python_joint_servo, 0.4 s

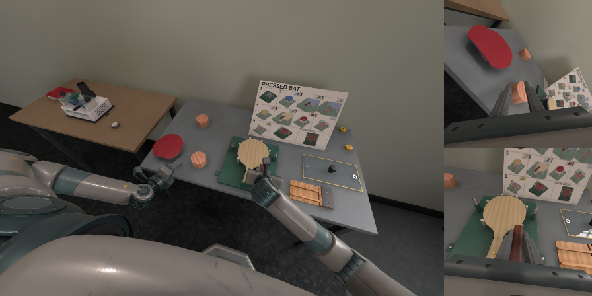R joints 21 18 -61 122 -14 -94 -119, 541 -46 911, 73 0 -69, 0 -100 0, 26. L joints 30 68 -94 128 -44 -64 -4, 479 338 905, 90 -6 -43, 36 -44 82, 36. Torso joints 841. Base. Camera 125 24 1564, 59 18 -79, 29 -96 0
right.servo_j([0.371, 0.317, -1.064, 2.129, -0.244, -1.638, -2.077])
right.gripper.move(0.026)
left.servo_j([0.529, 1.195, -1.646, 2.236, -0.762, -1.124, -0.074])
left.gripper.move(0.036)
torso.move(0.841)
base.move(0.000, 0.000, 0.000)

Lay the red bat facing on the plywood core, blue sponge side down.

right.servo_j([0.372, 0.316, -1.068, 2.127, -0.248, -1.642, -2.081])
right.gripper.move(0.000)
left.servo_j([0.432, 1.343, -1.636, 2.092, -1.024, -1.059, 0.596])
